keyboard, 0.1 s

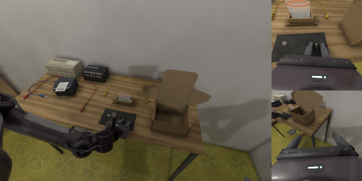R 412 473 95, -30 38 87, 94 -5 34, 110. L -57 592 360, 32 58 75, 92 0 -39, 28. Base. Head 13 44. Camera 616, 0 70 72, 100 0 0

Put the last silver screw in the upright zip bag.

L> f1
